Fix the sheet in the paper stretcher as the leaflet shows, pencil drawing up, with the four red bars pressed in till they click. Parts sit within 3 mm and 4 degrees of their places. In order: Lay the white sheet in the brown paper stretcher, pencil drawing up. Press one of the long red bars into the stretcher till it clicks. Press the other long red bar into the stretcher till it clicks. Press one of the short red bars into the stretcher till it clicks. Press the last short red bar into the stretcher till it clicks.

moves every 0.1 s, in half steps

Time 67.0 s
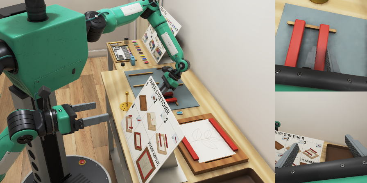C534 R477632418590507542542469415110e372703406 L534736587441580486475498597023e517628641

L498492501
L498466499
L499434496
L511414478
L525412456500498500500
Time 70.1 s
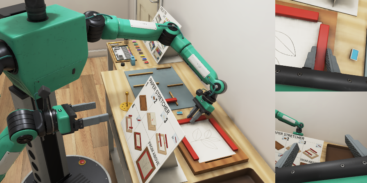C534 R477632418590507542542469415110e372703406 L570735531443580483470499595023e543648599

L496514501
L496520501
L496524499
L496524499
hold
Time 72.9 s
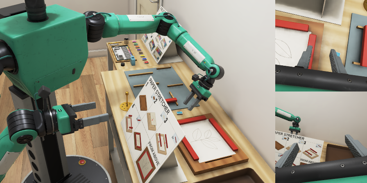C534 R477632418590507542542469415110e372703406 L564718539446582484471499596042e539640611

L436490582502504493500
L434498585502504493500
L434500585502504493500
L433502585503504495500
L436500582502504493500
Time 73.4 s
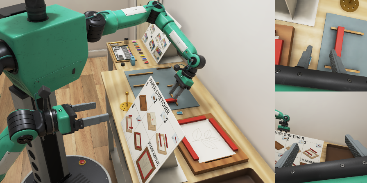C534 R477632418590507542542469415110e372703406 L550718559450586487474499596042e525632633

L441500577500504494500
L453498561501504496500
L466500543
L481500522502502499500
hold
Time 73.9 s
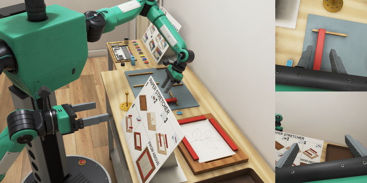C534 R477632418590507542542469415110e372703406 L539718573453587489476499597042e514625643

L496498501
hold
hold
L491520498
L486548496499498498500
L484568496
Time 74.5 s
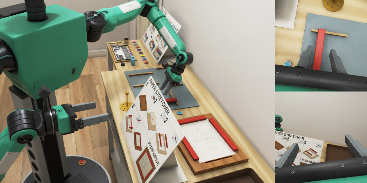C534 R477632418590507542542469415110e372703406 L538723573453588489476499597042e515626642

L486568496499498498500
L491558496500498500500
L495542497
L496522499
L496506501
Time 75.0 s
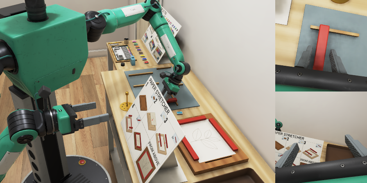C534 R477632418590507542542469415110e372703406 L536737573453588488475499597042e520630638

L498498501
hold
hold
hold
L498498501499500498460
L498498501500500500460
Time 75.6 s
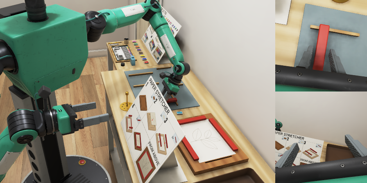C534 R477632418590507542542469415110e372703406 L536737573454588488475500597027e520630638

L498498501500500500462
hold
L498486499500498500500
L498458499500492500500
L504430493500484500500
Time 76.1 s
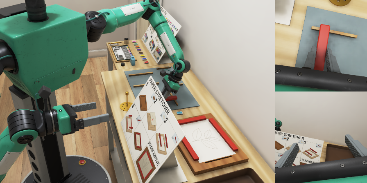C534 R478632418590507542542469415110e372703406 L537732572454588487471499596023e518629639

L519412478500472500500
L538418458498464501500
L561446437498460501500
L576476423498458501500
L582492415498456501500
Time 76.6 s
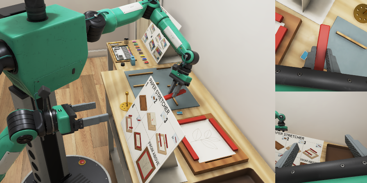C534 R477632418590507542542469415110e372703406 L551718558461588472441500581023e518628639

L582498415500454500500
L580498413500450500500e547522452
L576496414499446498500e543516453
L570496416498444499500e538512456
L562498418498442499500
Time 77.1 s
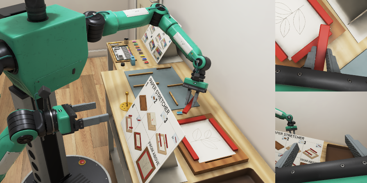C534 R477632418590507542542469415110e372703406 L571718536477588457411499546023e529633627

L555496422499442498500
L547496429499442498500
L539496433498442499500
L536498434498442501500
L534498435498442501500
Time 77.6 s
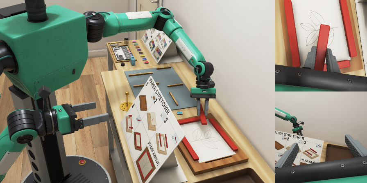C534 R477632418590507542542469415110e372703406 L583718517502588452400499495023e535636619

L532498437500442500500
L529498440500442500500
L525496441500442500500
L524496444500442500500
L520498445500442500500
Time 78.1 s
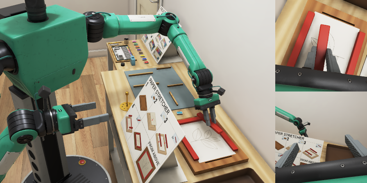C534 R477632418590507542542469415110e372703406 L590718502525588460415500447023e541638606

L518498447498442501500e527508432
L515498448498442501500
L511496449500442500500
L507500450500442500500
L505498453500442500500
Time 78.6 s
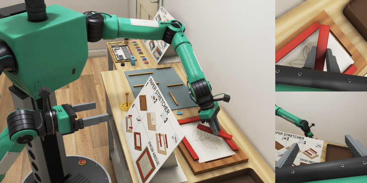C534 R477632418590507542542469415110e372703406 L594718488543588477453500412023e547641589

L504500455500442500500
L504498455500442500500e513514405
L504498453500442500500e509514398
L504498453500442500500e503512399
L502502454501442502500
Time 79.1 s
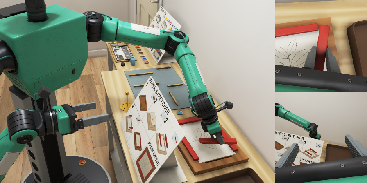C534 R477632418590507542542469415110e372703406 L596719476549587502503500400023e549645565

L500508456501444502500
L499518465500454500500
L498530480499474498500
L498532494499490498500
L500518500
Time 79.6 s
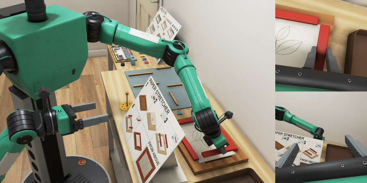C534 R477632418590507542542469415110e372703406 L596725470547587515531500405023e546650548

hold
hold
hold
L503518503501498504500
L508536506502498506500
L506540507
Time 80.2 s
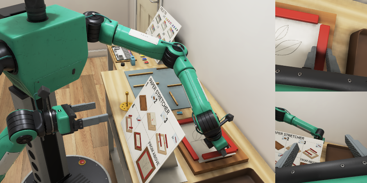C534 R477632418590507542542469415110e372703406 L597729470544588516531502405023e545652546

L503530503501500502500
L501522502
L498516501
L499508502
hold
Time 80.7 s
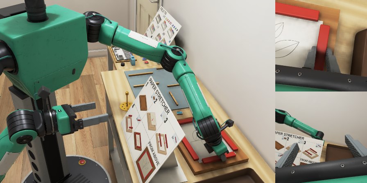C534 R477632418590507542542469415110e372703406 L597735470544588517531502405023e544655545

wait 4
L499496504
hold
L499496504500500500500
hold
hold
L499506502
L499514504
L499518504
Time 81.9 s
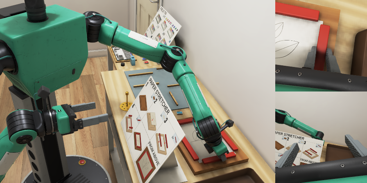C534 R477632418590507542542469415110e372703406 L597735470544588516531502405023e544656544

L499524504
hold
hold
L499514504
L499506504
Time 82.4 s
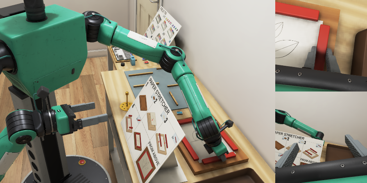C534 R477632418590507542542469415110e372703406 L597735470545588517531502405023e544656544

L499498504
L499492504
hold
hold
hold
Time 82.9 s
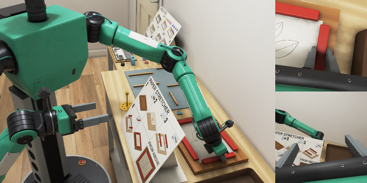C534 R477632418590507542542469415110e372703406 L597735470544588517531502405023e544656545

L499492504
hold
hold
L499496502500500500500
hold
hold
hold
L499498502
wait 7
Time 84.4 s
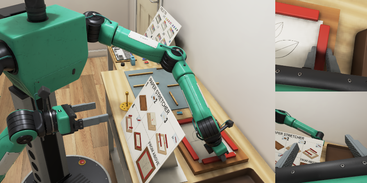C534 R477632418590507542542469415110e372703406 L597735470544588517531502405023e544656544

L499498502500500500523
hold
L498498501
hold
L498494501
L499470502
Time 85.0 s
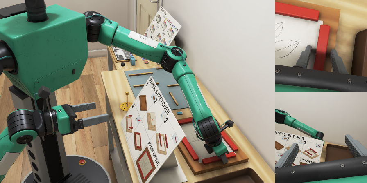C534 R477632418590507542542469415110e372703406 L597735470544588517531502405046e544656544

L499440504498500501500
L496414509
L492402517
L492400529
L490406544
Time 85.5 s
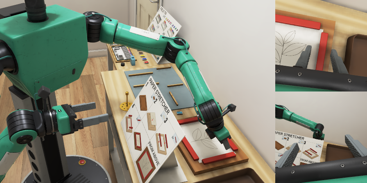C534 R477632418590507542542469415110e372703406 L597715473544588516531501405046e548646553

L485416552
L485424552
L489440541
L492458529
L494478516
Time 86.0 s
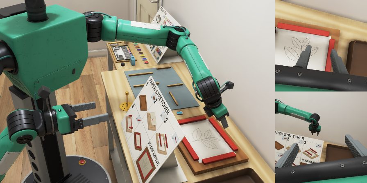C534 R477632418590507542542469415110e372703406 L594698484544589516531501405046e550639566

hold
hold
hold
hold
hold
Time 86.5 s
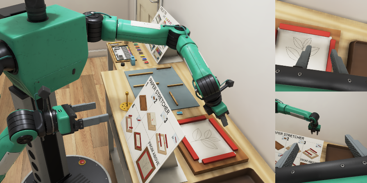C534 R477632418590507542542469415110e372703406 L594697485543589516531502405046e550638567

hold
hold
hold
hold
hold
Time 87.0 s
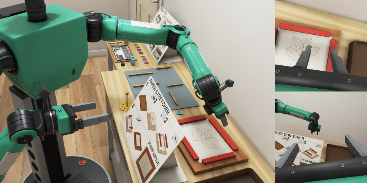C534 R477632418590507542542469415110e372703406 L594697485543589516531502405046e550638567

done
